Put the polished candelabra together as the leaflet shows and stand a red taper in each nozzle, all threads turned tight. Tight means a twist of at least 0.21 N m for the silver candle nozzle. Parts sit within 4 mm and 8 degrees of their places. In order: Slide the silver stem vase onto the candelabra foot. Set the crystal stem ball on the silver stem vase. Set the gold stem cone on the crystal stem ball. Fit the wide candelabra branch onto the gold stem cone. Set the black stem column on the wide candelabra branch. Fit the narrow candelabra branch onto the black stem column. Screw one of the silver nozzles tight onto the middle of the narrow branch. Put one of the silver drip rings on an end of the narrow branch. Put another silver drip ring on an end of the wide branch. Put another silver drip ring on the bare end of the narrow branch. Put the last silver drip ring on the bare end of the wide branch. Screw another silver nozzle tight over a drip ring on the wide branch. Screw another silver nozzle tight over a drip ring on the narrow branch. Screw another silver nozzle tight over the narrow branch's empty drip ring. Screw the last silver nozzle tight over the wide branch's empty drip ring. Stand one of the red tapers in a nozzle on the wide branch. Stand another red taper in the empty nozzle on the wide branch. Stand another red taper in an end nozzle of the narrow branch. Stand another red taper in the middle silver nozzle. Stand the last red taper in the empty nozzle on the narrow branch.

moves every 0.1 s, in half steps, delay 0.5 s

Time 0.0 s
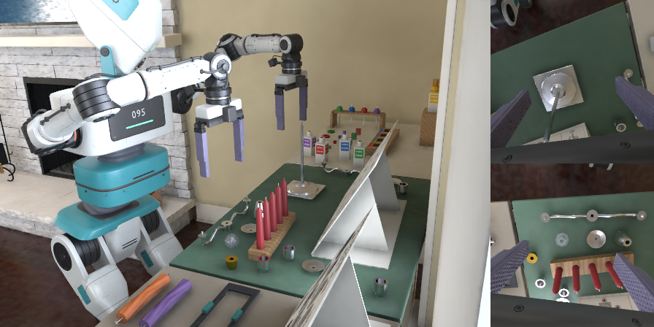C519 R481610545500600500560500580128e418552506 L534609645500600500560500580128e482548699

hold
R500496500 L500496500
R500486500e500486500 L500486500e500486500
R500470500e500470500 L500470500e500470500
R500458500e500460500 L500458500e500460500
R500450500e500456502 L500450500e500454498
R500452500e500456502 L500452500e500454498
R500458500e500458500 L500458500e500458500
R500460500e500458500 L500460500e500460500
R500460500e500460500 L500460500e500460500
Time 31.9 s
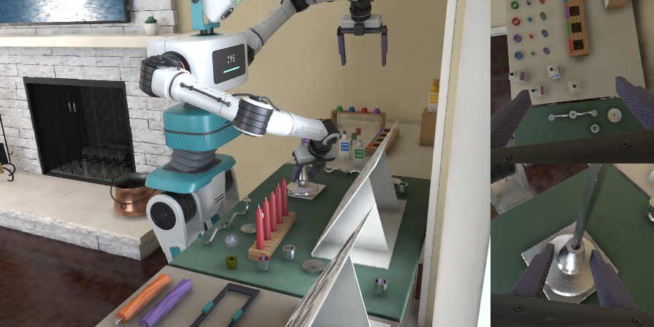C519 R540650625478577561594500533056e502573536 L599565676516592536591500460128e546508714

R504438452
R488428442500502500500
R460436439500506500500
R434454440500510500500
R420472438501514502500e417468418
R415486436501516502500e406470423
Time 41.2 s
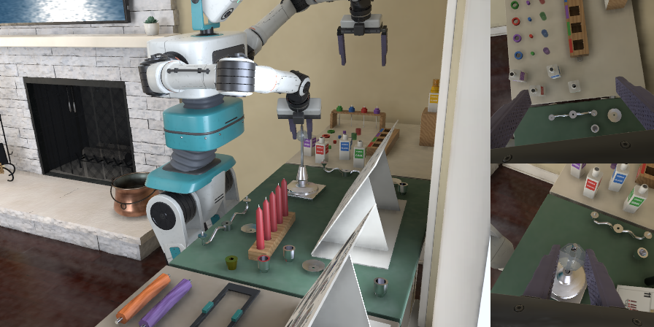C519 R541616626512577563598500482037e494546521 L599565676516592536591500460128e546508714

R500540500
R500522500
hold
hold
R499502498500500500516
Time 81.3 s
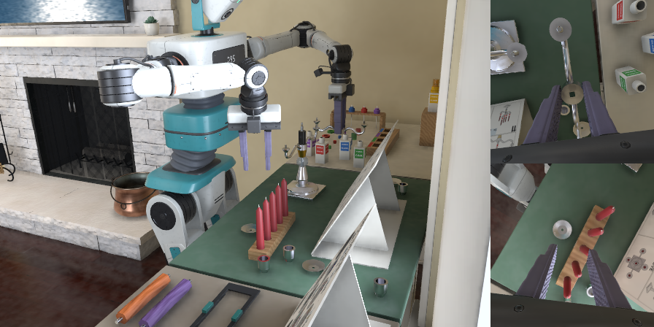C519 R504610546501597526600500495046e434543497 L575618656500600500544500590031e553541728

R500500500 L429474429498502501500
L433492428499504503500
L438506430
L451514443e511482435
L467518463
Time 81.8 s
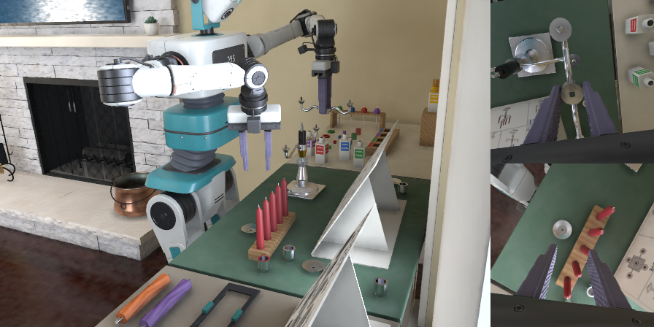C519 R504610546501597526600500495046e434543497 L560598644501600500546499589031e555530719

L485512483
hold
hold
L500498500
hold
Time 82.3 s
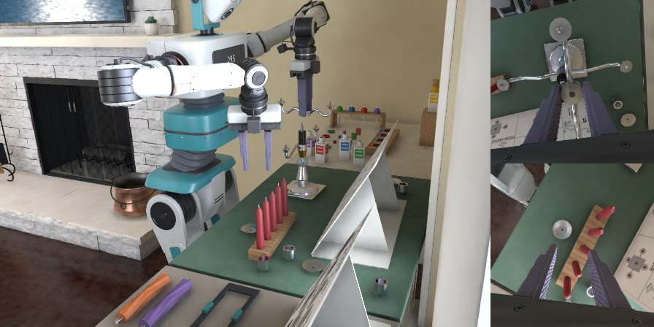C519 R504610545501597526600500495046e434543497 L542596626500600501548499588031e560522698

L500504500
L500508500
L498510501500502500500
L498508501
L501508502
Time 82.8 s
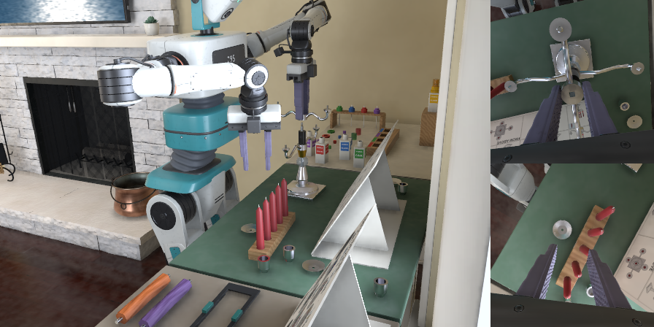C519 R504610546501597526600500495046e434543497 L540598624500600500547500588031e561522696

L501510502
L500510500
L500508500
L500508500
L500510500
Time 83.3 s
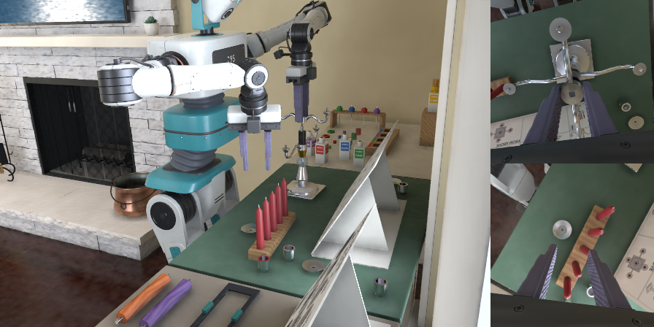C519 R504610546501597526600500495046e434543497 L540600624500600500548500588031e561523695

L500510500
L500508500
L500508500
L499510498
L499512498
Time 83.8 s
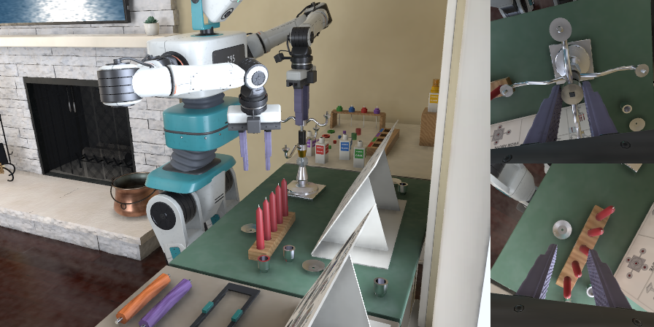C519 R504610546501597526600500495046e434543497 L540603624500600500548500588031e561524695

L499508498
L499508498
L499508498
L499506498
hold
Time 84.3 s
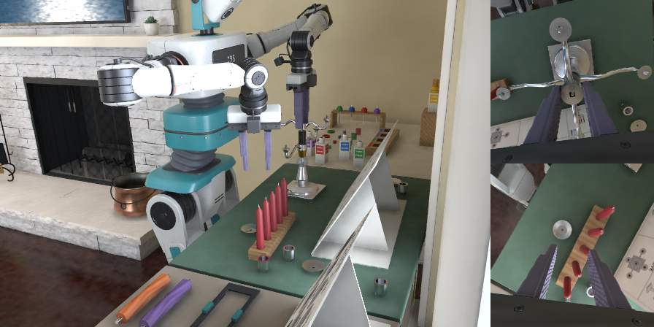C519 R504610546501597526600500495046e434543497 L540606624500600500548500588031e562525695

hold
L499500498500500500515
hold
hold
hold
